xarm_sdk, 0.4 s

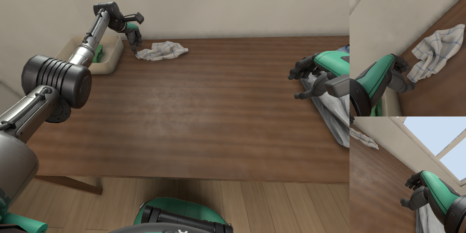R 497 -232 955, 34 6 -94, 92 17 34, 40, tips 15 20 124, 21 74 126, 4 74 125, -13 75 121, -28 77 109. L 772 346 856, 5 0 -100, -100 -3 -5, 43, tips 15 -18 125, 21 -76 126, 3 -77 125, -12 -77 122, -28 -79 109. Base. Head 12 45. Camera 156 17 1231, 55 15 -82, 20 -98 -4
right.set_servo_cartesian([496.9, -232.0, 954.6, 160.0, -0.1, 100.3])
right.set_gripper_position(352)
right.move_thumb(15.2, 19.5, 124.0)
right.move_index(20.7, 74.1, 125.6)
right.move_middle(4.3, 74.4, 124.9)
right.move_ring(-12.6, 74.6, 121.4)
right.move_little(-27.7, 76.9, 109.0)
left.set_servo_cartesian([772.3, 346.1, 856.0, -176.9, -0.2, -88.2])
left.set_gripper_position(384)
left.move_thumb(15.3, -17.8, 124.9)
left.move_index(20.9, -75.9, 125.7)
left.move_middle(3.4, -76.5, 125.4)
left.move_ring(-12.5, -76.8, 121.8)
left.move_little(-27.9, -78.9, 109.4)
base.move(0.0, 0.0, 0.0)
head.move(11.9, 45.0)

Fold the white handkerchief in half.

right.set_gripper_position(355)
right.move_thumb(15.2, 19.2, 124.8)
right.move_middle(4.2, 75.0, 125.2)
right.move_little(-27.7, 77.0, 109.0)
left.set_servo_cartesian([771.6, 346.0, 842.7, -176.8, -0.2, -88.2])
left.move_thumb(15.0, -17.1, 124.5)
left.move_index(21.0, -75.7, 125.7)
left.move_middle(3.4, -76.6, 125.3)
left.move_ring(-13.0, -76.9, 121.7)
left.move_little(-27.9, -79.0, 109.4)
